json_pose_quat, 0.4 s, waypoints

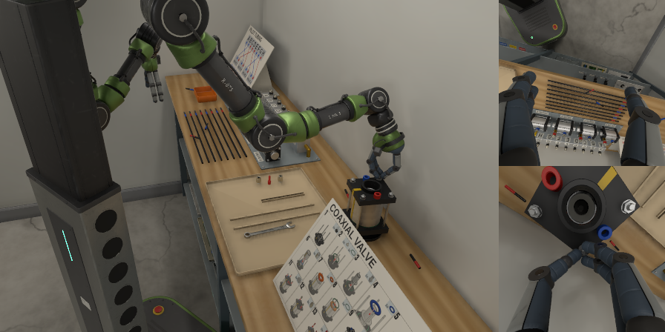R 574 -545 1049, 1 1 -100, -9 100 1, 0, tips 0 -9 146, 12 8 147, -12 5 145. L 412 321 1136, 0 0 -100, 42 91 0, 126, tips 0 75 145, 12 -74 147, -12 -74 147. Base. Camera -518 -900 1780, 65 52 -55, 63 -78 1
{"right": {"position": [0.574, -0.545, 1.049], "rotation": [0.005, -0.043, 0.999, 0.006], "gripper": 0.000, "thumb": [0.000, -0.009, 0.146], "index": [0.012, 0.008, 0.147], "middle": [-0.012, 0.005, 0.145]}, "left": {"position": [0.412, 0.321, 1.136], "rotation": [0.001, 0.216, 0.976, -0.001], "gripper": 0.126, "thumb": [0.000, 0.075, 0.145], "index": [0.012, -0.074, 0.147], "middle": [-0.012, -0.074, 0.147]}, "base": [0.000, 0.000, 0.000]}

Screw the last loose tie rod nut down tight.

{"right": {"position": [0.573, -0.546, 1.050], "rotation": [0.002, 0.219, 0.976, 0.001], "gripper": 0.002, "thumb": [0.000, -0.009, 0.145], "middle": [-0.012, 0.013, 0.150]}, "left": {"position": [0.415, 0.319, 1.136], "rotation": [0.001, 0.216, 0.976, 0.000]}}
